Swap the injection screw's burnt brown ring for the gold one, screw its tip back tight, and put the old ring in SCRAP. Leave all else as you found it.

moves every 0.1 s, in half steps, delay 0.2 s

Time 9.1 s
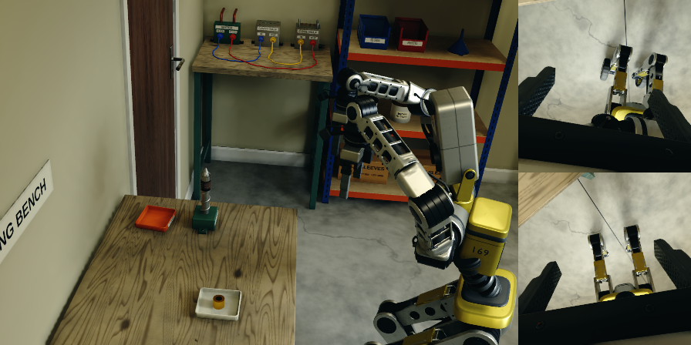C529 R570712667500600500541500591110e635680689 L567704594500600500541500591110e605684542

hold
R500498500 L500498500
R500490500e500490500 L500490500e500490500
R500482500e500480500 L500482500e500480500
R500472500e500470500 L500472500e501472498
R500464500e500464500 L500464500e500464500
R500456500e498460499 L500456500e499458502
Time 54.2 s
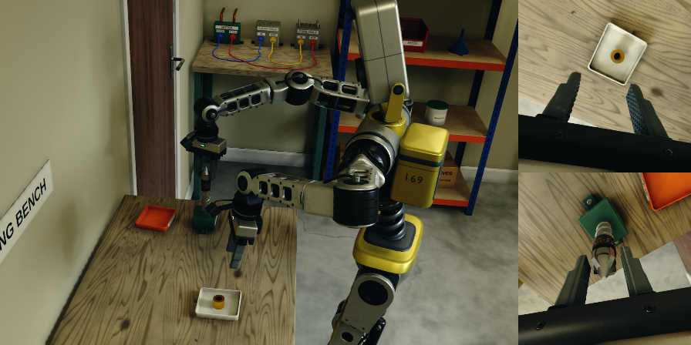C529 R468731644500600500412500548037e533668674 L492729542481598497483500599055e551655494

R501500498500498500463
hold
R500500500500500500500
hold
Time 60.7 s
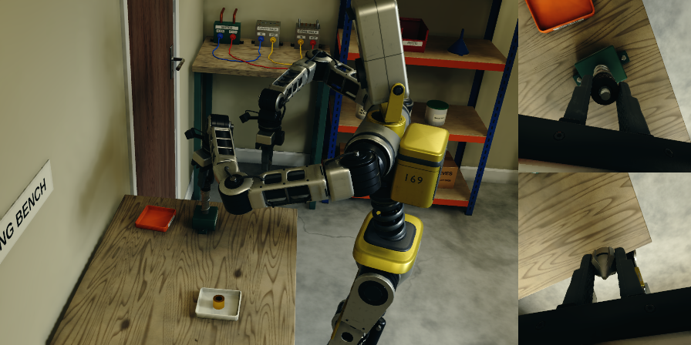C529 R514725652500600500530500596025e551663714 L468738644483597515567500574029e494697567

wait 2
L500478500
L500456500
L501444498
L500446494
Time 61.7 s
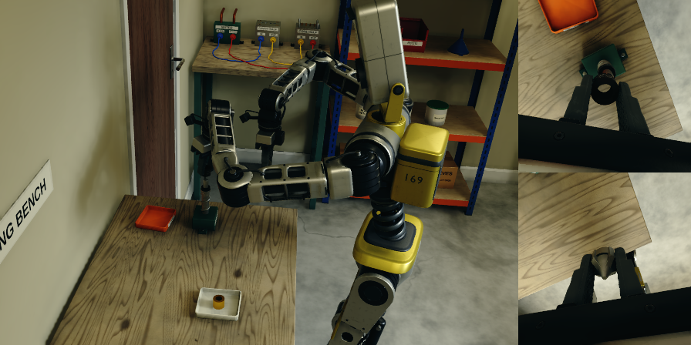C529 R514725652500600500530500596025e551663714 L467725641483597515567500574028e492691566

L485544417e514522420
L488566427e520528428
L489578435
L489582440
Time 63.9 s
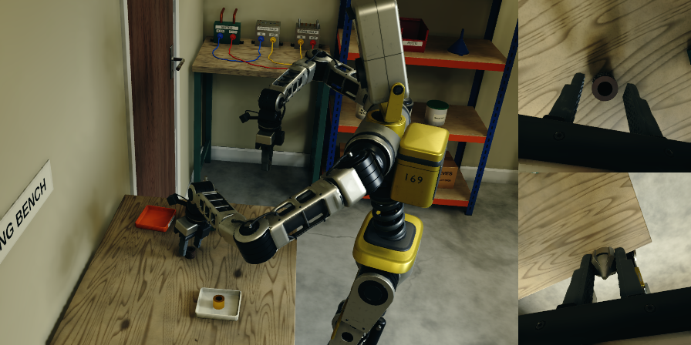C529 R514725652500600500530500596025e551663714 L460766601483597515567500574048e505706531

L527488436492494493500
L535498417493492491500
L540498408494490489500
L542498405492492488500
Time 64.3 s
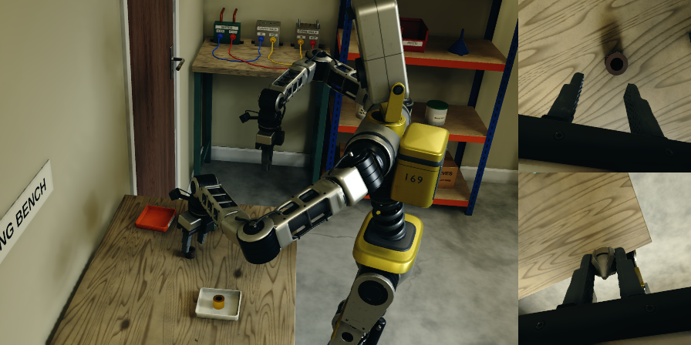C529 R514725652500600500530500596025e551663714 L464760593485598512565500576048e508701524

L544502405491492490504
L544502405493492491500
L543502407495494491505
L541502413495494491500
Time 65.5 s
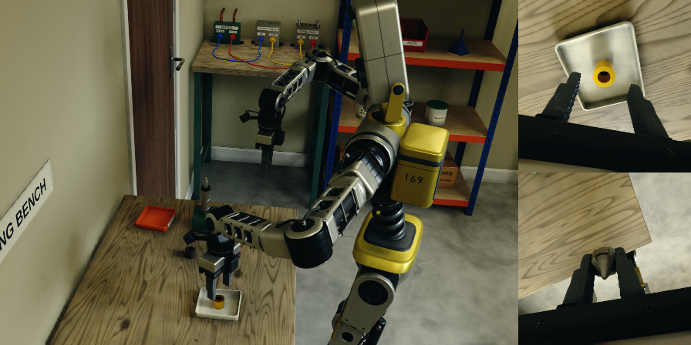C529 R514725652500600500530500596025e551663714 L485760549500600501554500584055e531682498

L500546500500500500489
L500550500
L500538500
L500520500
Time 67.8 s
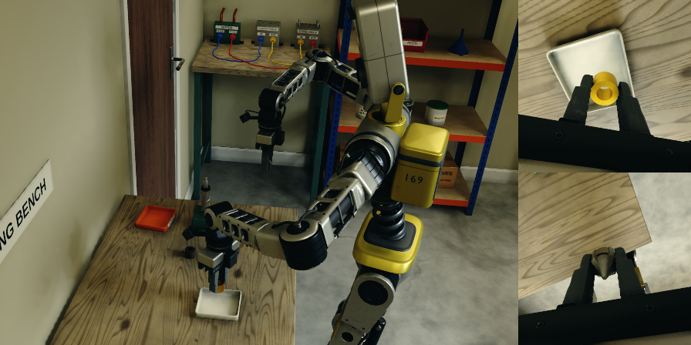C529 R514725652500600500530500596025e551663714 L483758554500600501554500584029e528685500

L483456599
L485456597
L485456597
L484456597
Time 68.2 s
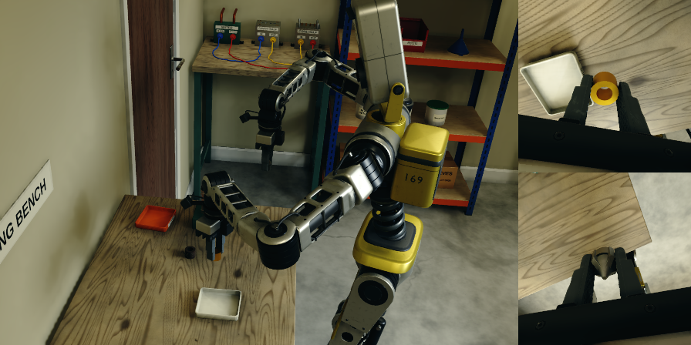C529 R514725652500600500530500596025e551663714 L480748575500600500554500584029e515694512

L483456599
L485456597e449484592
L485456597e453462587
L485456597e460450585
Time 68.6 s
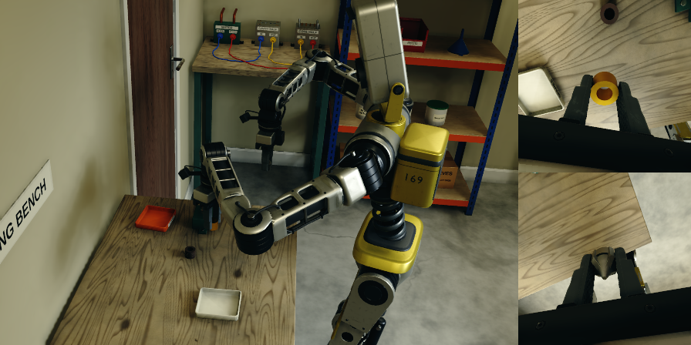C529 R514725652500600500530500596025e551662714 L476738596500600500554500584029e502697530

L484456597e469458591
L483460599e476460598
L484468601500500500500e485458597
L485480599
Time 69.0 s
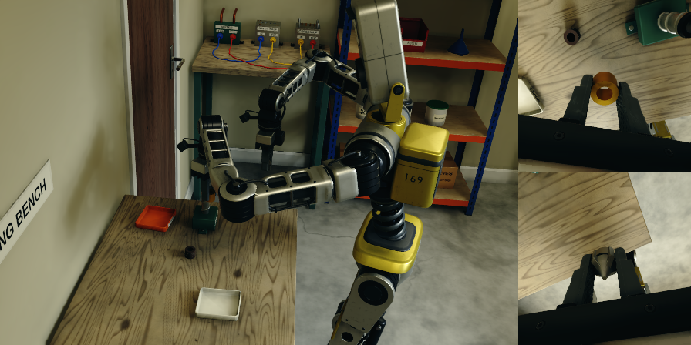C529 R514725652500600500530500596025e551663714 L473729617500600500554500584029e493688549

L486492591
L488500568
L493502545
L496502522
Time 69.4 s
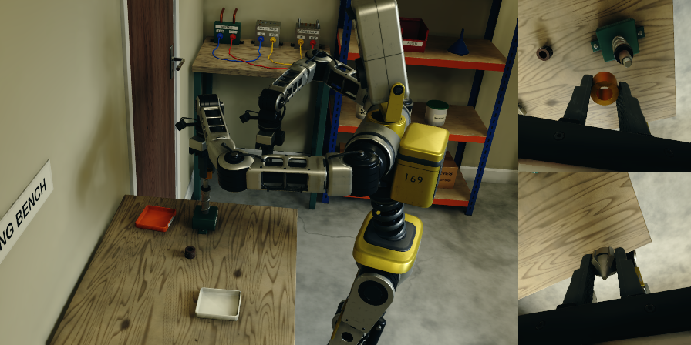C529 R514725652500600500530500596025e551663714 L469724638501600500554500584029e492682571

hold
hold
hold
L500514500
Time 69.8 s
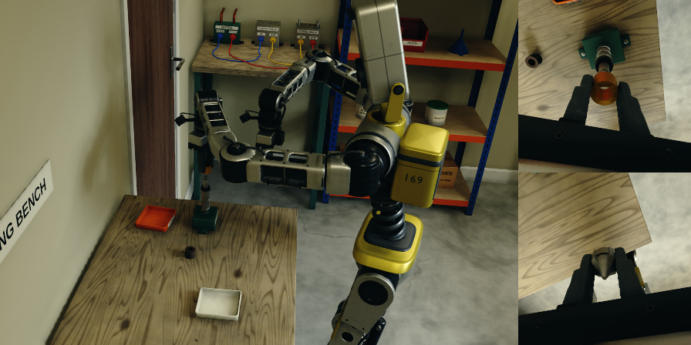C529 R514725652500600500530500596025e551663714 L468725644500600500554500584029e492681577

L500528500
L500534500
L500532500
L500530500
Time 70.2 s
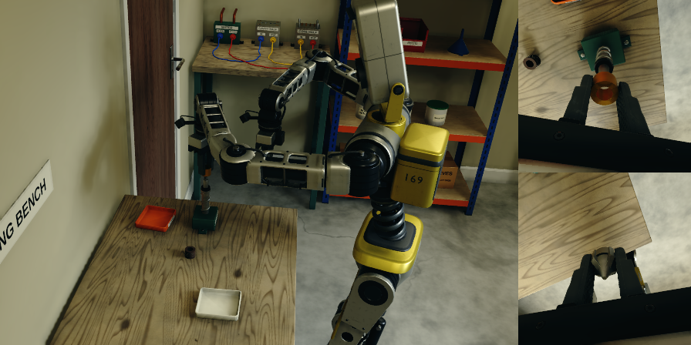C529 R514725652500600500530500596025e551663714 L468728644500600500554500584029e492683577

L500530500
L500528500
L500524500
L500514500
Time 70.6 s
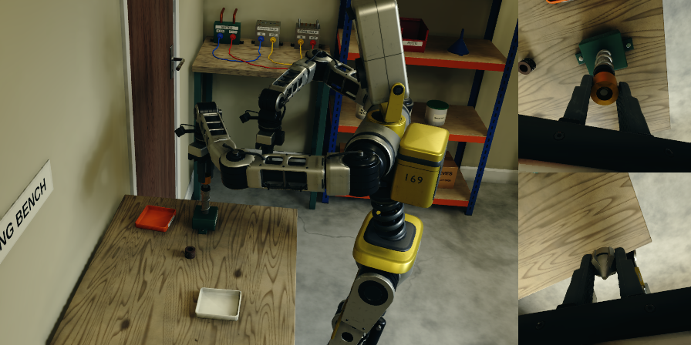C529 R514725652500600500530500596025e551663714 L468735644500600500554500584029e493686577

hold
hold
L500502500500500500517
hold
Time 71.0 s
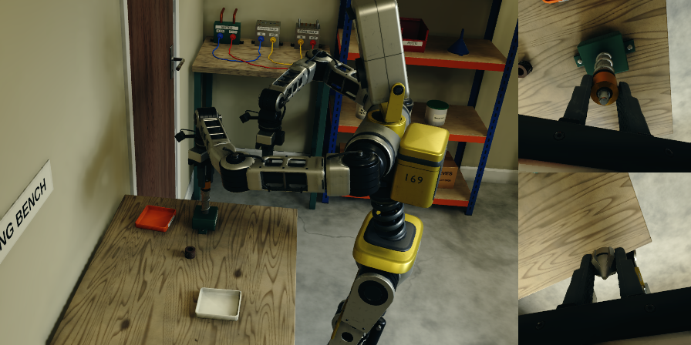C529 R514725652500600500530500596025e551663714 L468738644500600500554500584029e493687577

hold
hold
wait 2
L500474500
L501450498500500500504
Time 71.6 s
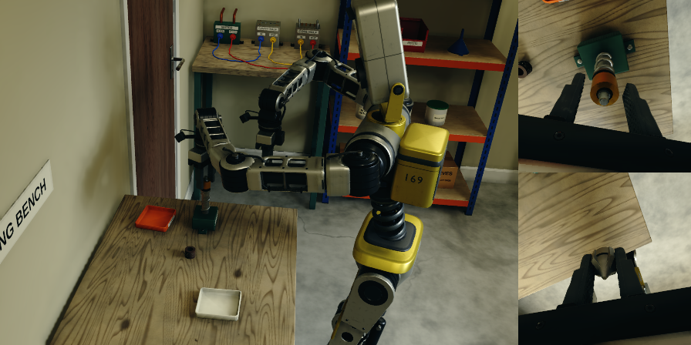C529 R514725652500600500530500596025e551663714 L468738644500600500554500584046e493688577

L500442489501500503500
R496498499500498500500 L496452477502500505500
R480498496500492500500 L489470451505498509500
R458498492500486500500 L486492426508498512500
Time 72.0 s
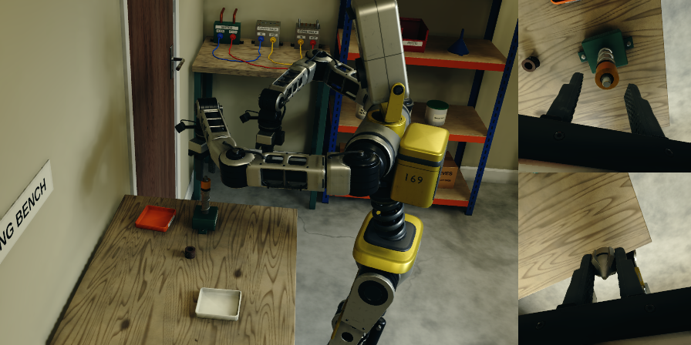C529 R514725652500600500529500596025e551663714 L468729643499600501554500584050e492684576

R434498487500478500500 L485522412511498515500
R416496484500470500500 L487546413512498518503
R407496485499466502500 L489566423511496517500
R404496486501466503500 L493578431509496516500
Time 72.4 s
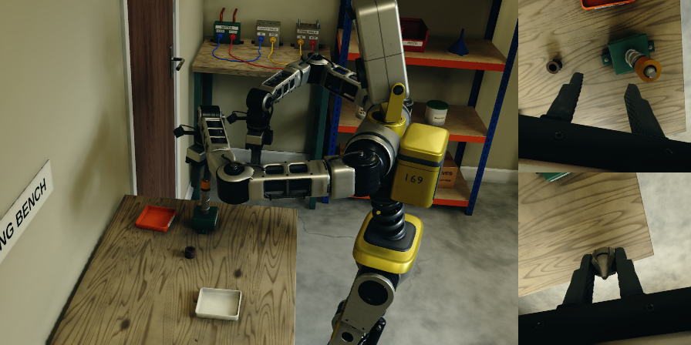C529 R503724650501600500517500599025e547664709 L465729627488599508553500585051e492684558

R403496485501466503500 L493584435509498516500
R405496484499468502500 L493582435511498517500
R415500486500472500500 L494578438509498514500
R429506489501476503500 L496570445508498512503
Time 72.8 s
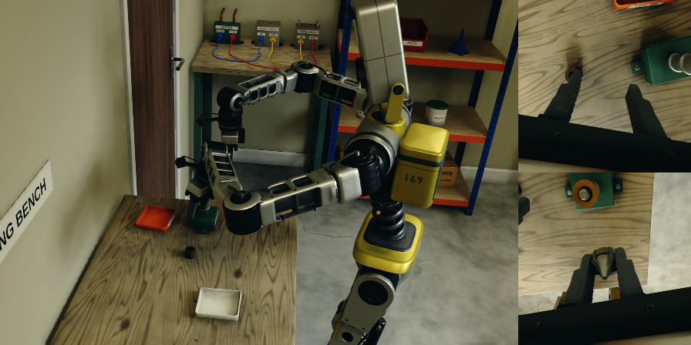C529 R482724647501600500491500600025e539667695 L464746612476596514551500586053e497691537

R452514492501486503500 L495554457506500511500
R471518497 L498536471503500508500
R487512499 L499516487
R496504500 L500504496
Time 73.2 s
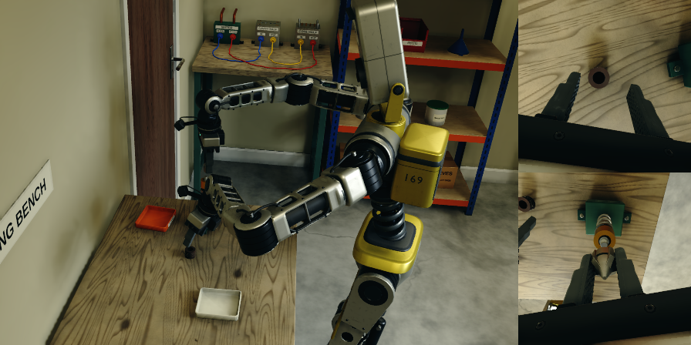C529 R469726644500600500478500597025e534670678 L463760601467592519551500586056e505696525

hold
hold
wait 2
R500510500
R500520500 L500500500502500501500
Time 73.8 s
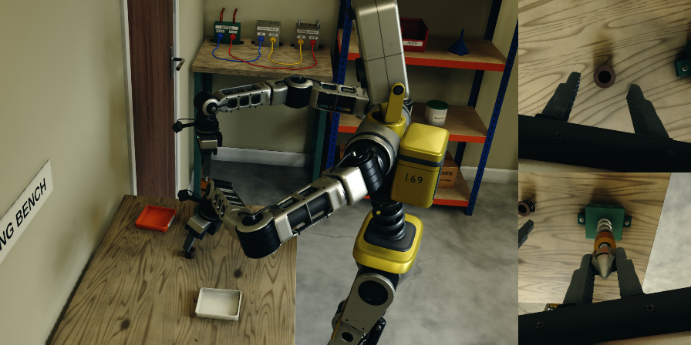C529 R468727644500600500478500597025e533671676 L463761600466592519550500586056e506696523

R500524500
R500518500500502500500
R502510501500520500500
R502504501500540500500
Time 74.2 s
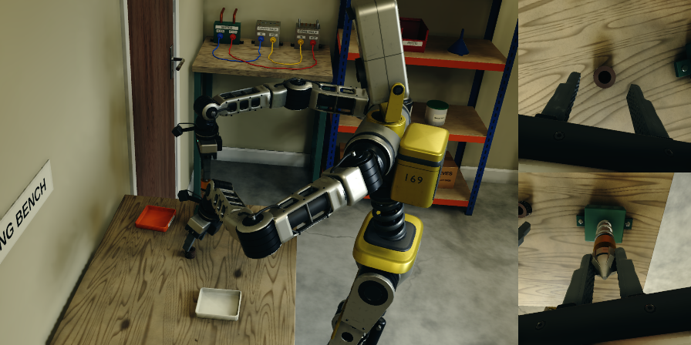C529 R468731644500600500478500598025e533673676 L463761600466592520550500586056e506696523

R502502501500562500500
R500502500500582500500
R500502500500596500500
R502502501500604500500
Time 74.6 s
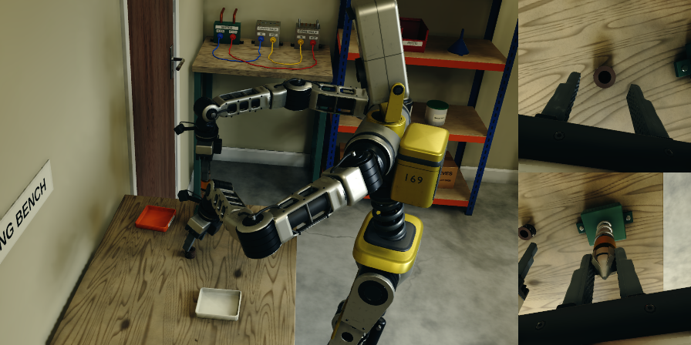C529 R468731644500600500513500599025e533674676 L463761600466592520550500586056e506696523

R502502501500606500500
R502502501500608500500
R500502500500608500500
R500502500500608500500
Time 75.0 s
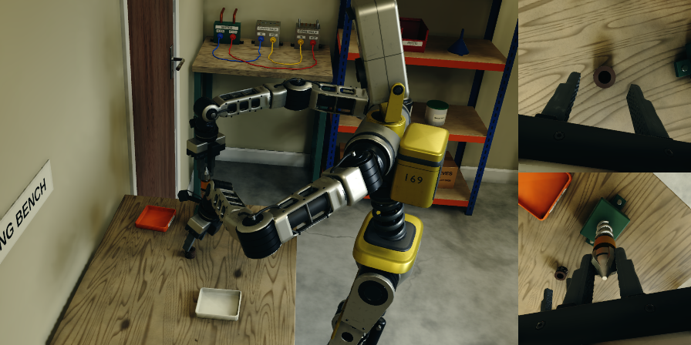C529 R468731644500600500578500562025e533673676 L463761600466592520550500586056e506696523

R500502500500608500500e504492501
R500502500500608500500
R500502500500606500500
R500502500500606500500
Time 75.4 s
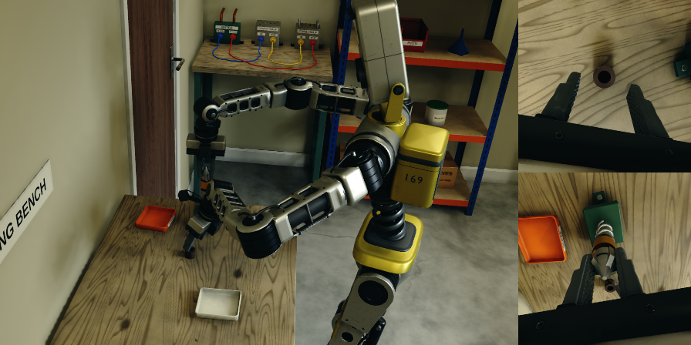C529 R468731644500600500599500487025e533672676 L463761600466592520550500586056e506697523

R500502500500608500500
R500502500500608500500
R500502500500608500500
R500502500500608500500
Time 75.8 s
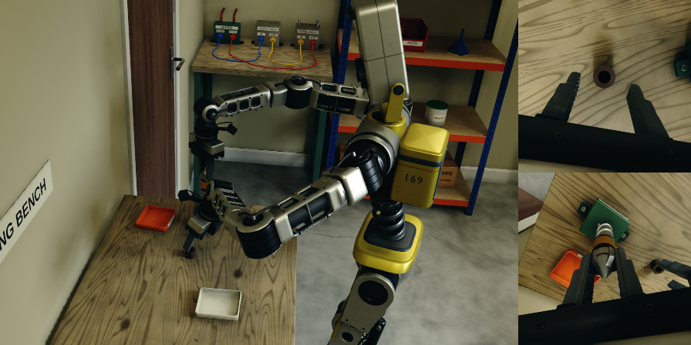C529 R468731644500600500560500420025e533672676 L463761600466592520550500586056e506697523

R500502500500608500500
R500502500500608500500
R500502500500608500500
R500502500500606500500
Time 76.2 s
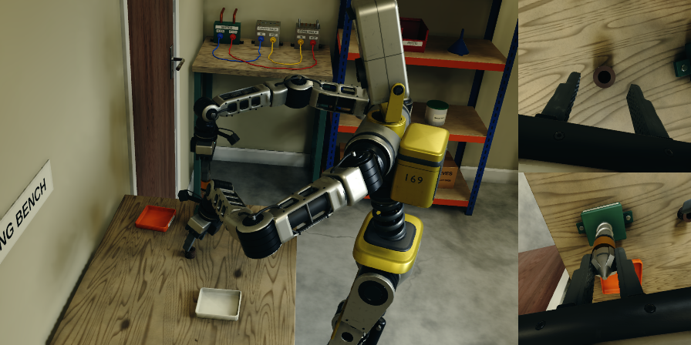C529 R468731644500600500484500401025e533671676 L463761600466592520550500586056e506697523

R500502500500606500500
R500502500500608500500
R500502500500608500500
R500502500500608500500e501488496
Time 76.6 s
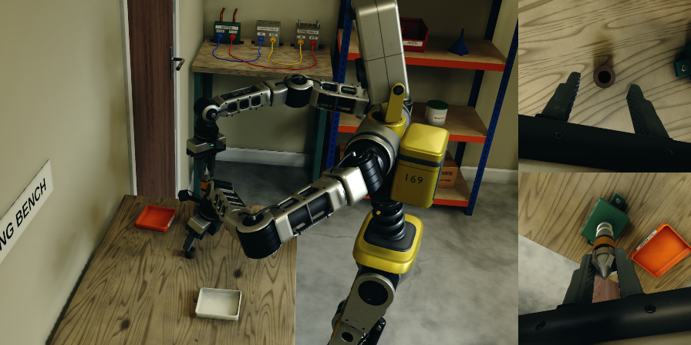C529 R468731644500600500419500442025e533670675 L463761600466592520550500586056e506697523

R502502501500608500500
R502502501500608500500
R502502501500608500500
R500502500500600500500
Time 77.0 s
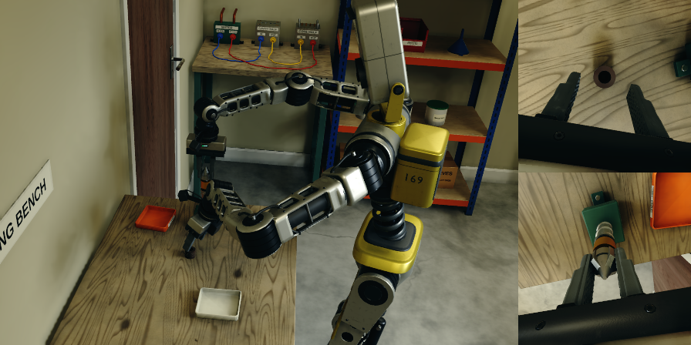C529 R468731644500600500402500518025e533668675 L463761600466592520550500586056e506696523

R500502500500562500500
R502502501500522500500
R502502501500504500500
hold
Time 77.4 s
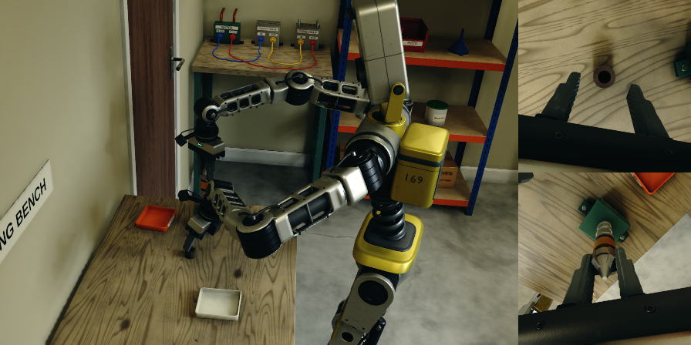C529 R468731644500600500428500569025e533668674 L463761600466592520550500586056e506696523

R500500500
hold
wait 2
R500500500500500500512
hold
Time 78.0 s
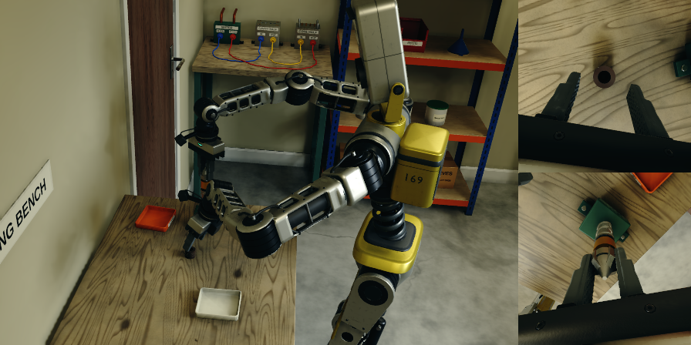C529 R468731644500600500428500570025e533668674 L463761600466592520550500586056e506696523

R500500500500496500500
R500500500500464500500
R500502500500424500500
R500502500500400500500
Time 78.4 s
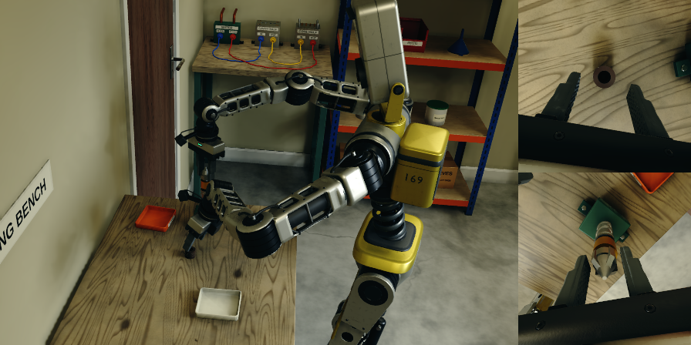C529 R468731644500600500425500567037e533668674 L463761600466592520550500586056e506696523

R500502500500394500500
R500500500500394500500
R500500500500396500500
R499500502500396500500
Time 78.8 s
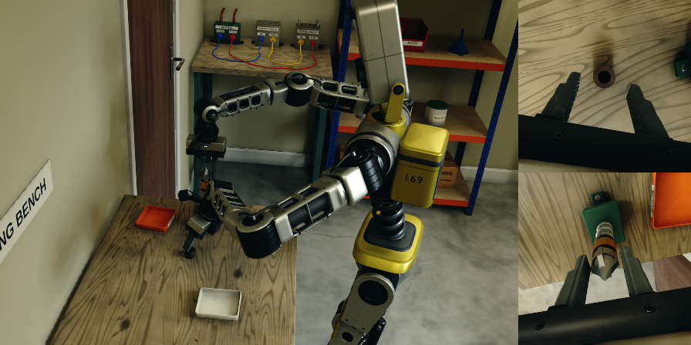C529 R468732644500600500400500500037e533669675 L463761600466592520550500586056e506696523

R500500500500394500500
R500500500500394500500
R500500500500394500500
R500500500500394500500
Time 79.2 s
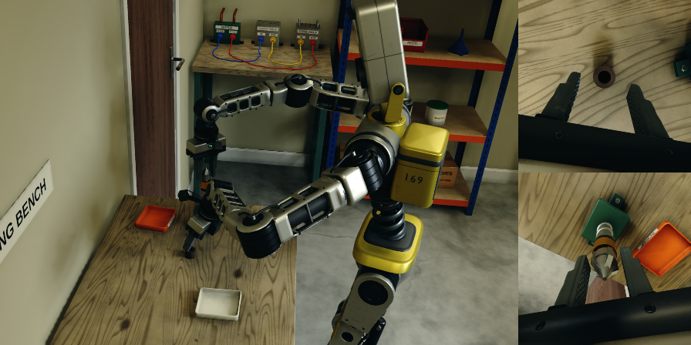C529 R468732644500600500429500429037e533670675 L463761600466592520550500586056e506696523

R500498500500394500500
R500500500500396500500
R500500500500396500500
R500500500500394500500
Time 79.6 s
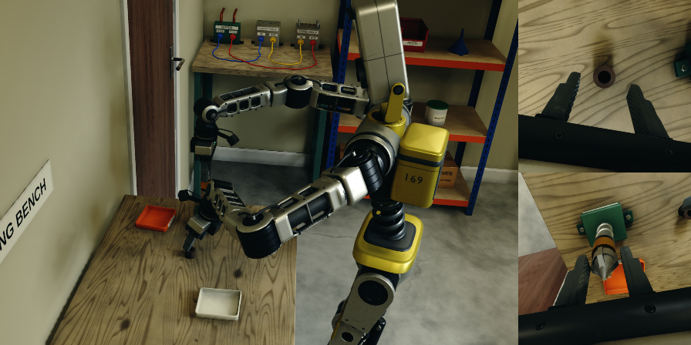C529 R468732644500600500490500400037e533671675 L463761600466592520550500586056e506696523

R500500500500394500500
R500500500500394500500
R500500500500394500500
R500500500500394500500
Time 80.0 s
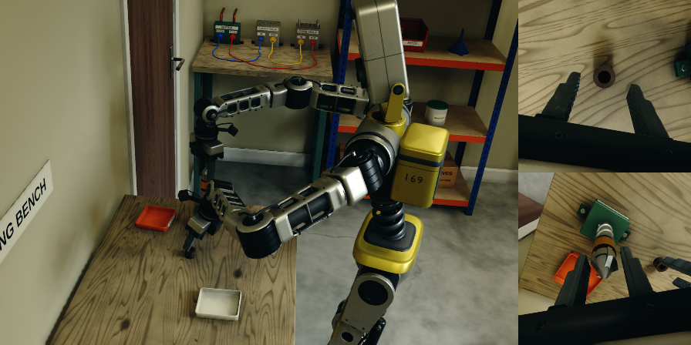C529 R468732644500600500563500423037e533672676 L463761600466592520550500586056e506696523

R500500500500396500500
R500500500500396500500
R500500500500394500500
R500500500500394500500
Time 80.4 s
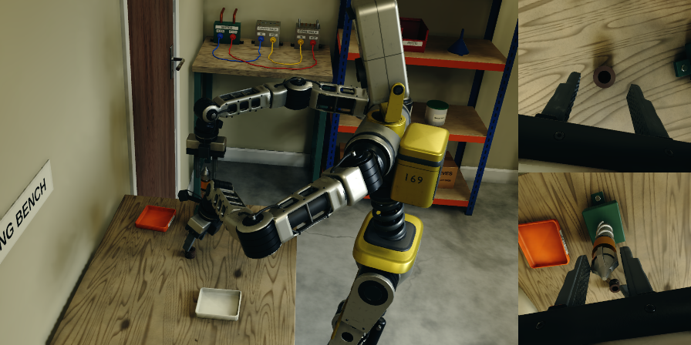C529 R468732644500600500600500499037e533673676 L463761600466592520550500586056e506696523

R500500500500394500500
R500500500500394500500
R500500500501394498500
R500500500501394498500
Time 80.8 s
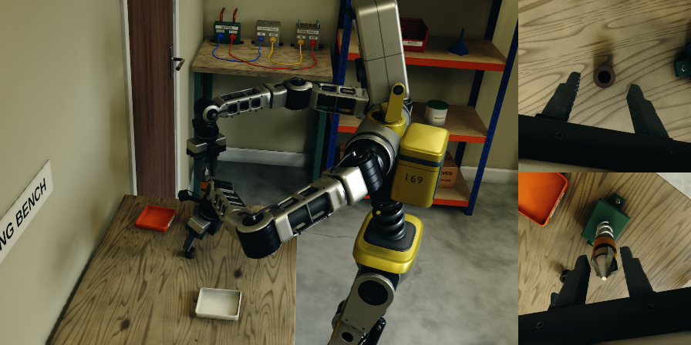C529 R468732644500600500571500571037e533673676 L463761600466592520550500586056e506696523

R498500499500398500500
R500500500500430500500
R500500500500472500500
hold
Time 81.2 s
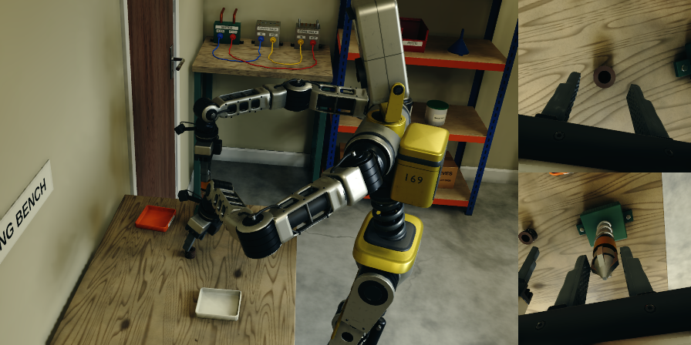C529 R468732644500600500511500599037e533674676 L463761600466592520550500586056e506696523

R500500500500500500463
hold
hold
hold
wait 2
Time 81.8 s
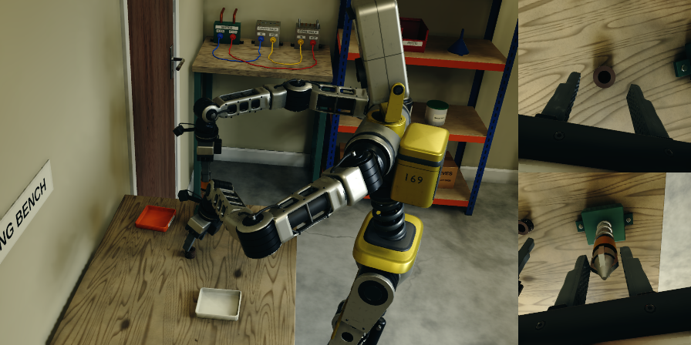C529 R468732644500600500498500600037e533674676 L463761600466592520550500586056e506696523

R500500500500504500500
R500500500500536500500
R500500500500576500500
R500500500500600500500
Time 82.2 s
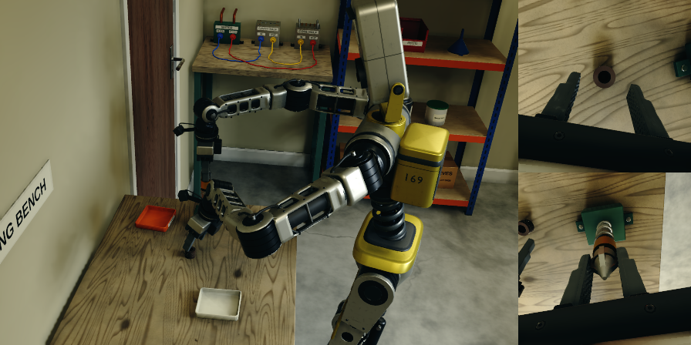C529 R468732644500600500502500600029e533674676 L463761600466592520550500586056e506696523

R500500500500606500500
R500500500500606500500
R500500500500606500500
R500500500500606500500e502492501
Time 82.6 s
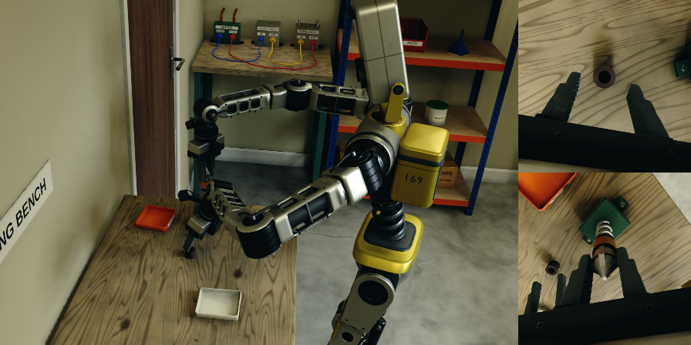C529 R468732644500600500568500573029e533674676 L463761600466592520550500586056e506696523

R500500500500606500500
R500500500500606500500
R500500500500606500500
R500500500500606500500
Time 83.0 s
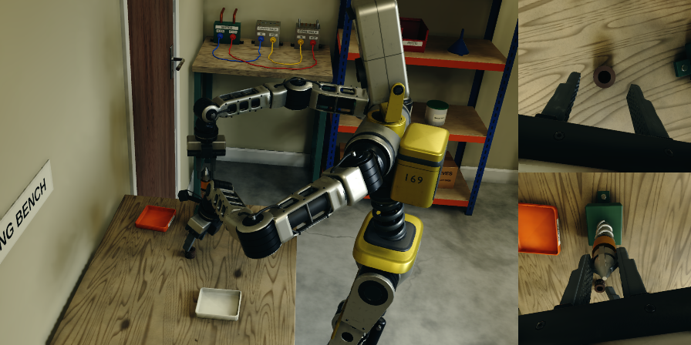C529 R468732644500600500600500503029e533673676 L463761600466592520550500586056e506696523

R500500500500606500500
R500500500500606500500
R500500500500606500500
R500500500500606500500
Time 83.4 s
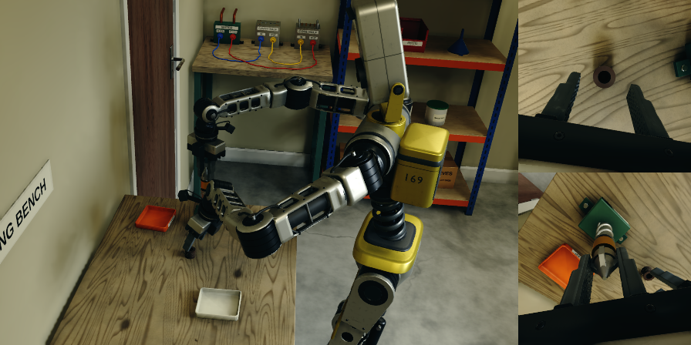C529 R468732644500600500573500432029e533672676 L463761600466592520550500586056e506696523

R500500500500606500500
R500500500500606500500
R500500500500606500500
R500500500500606500500
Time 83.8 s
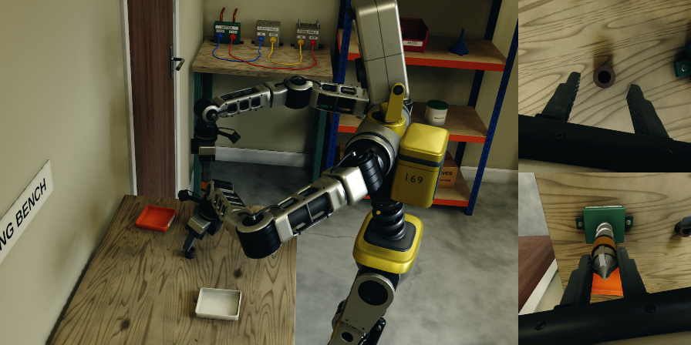C529 R468732644500600500503500400029e533672676 L463761600466592520550500586056e506696523

R500500500500606500500
R500500500500606500500e500490496
R500500500500606500500
R500500500500606500500
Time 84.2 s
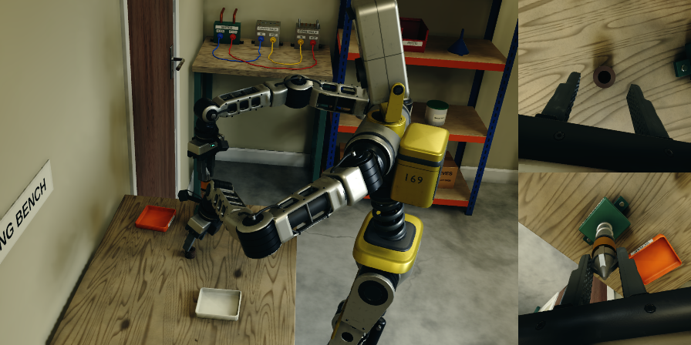C529 R468732644500600500431500427029e533671676 L463761600466592520550500586056e506696523

R500500500500606500500
R500500500500606500500
R500500500500606500500
R500500500500606500500
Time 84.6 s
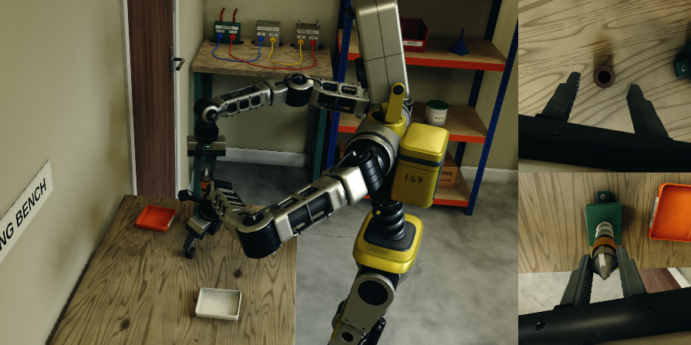C529 R468732644500600500400500498029e533669675 L463761600466592520550500586056e506696523

R500500500500604500500
R500500500500572500500
R500500500500530500500
hold
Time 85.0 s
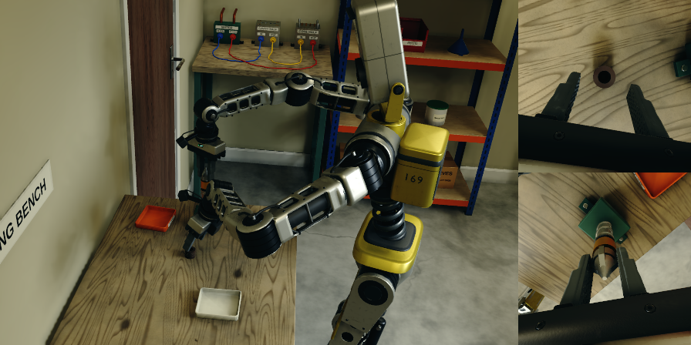C529 R468732644500600500425500567029e533668674 L463761600466592520550500586056e506696523

hold
R500500500500500500510
R500500500500500500508
hold
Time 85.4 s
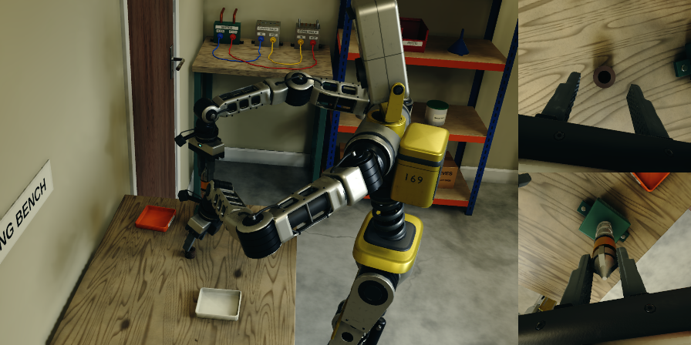C529 R468732644500600500430500571034e533668674 L463761600466592520550500586056e506696523

hold
R500500500500482500500
R500500500500442500500
R500500500500410500500
R500500500500398500500
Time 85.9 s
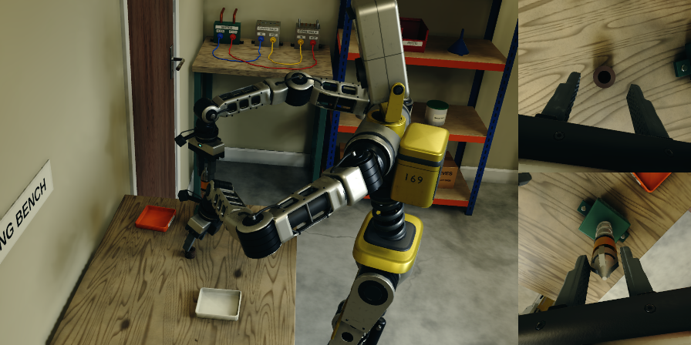C529 R468732644500600500429500570037e533668674 L463761600466592520550500586056e506696523

R500500500500394500500
R500500500500394500500
R500500500500394500500
R499500502500394500500
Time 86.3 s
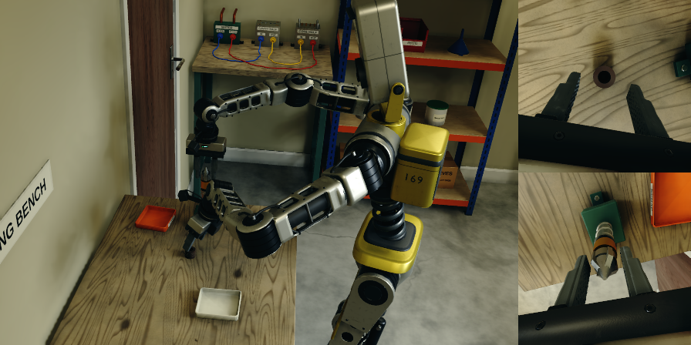C529 R468732644500600500400500503037e533669675 L463761600466592520550500586056e506696523

R500500500500396500500
R500500500500396500500
R500500500500394500500
R500500500500394500500
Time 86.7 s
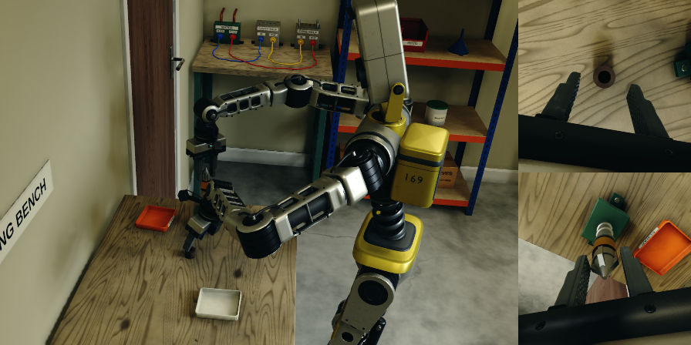C529 R468732644500600500427500431037e533671675 L463761600466592520550500586056e506696523

R500500500500394500500
R500500500500394500500
R500500500500396500500
R500500500500396500500
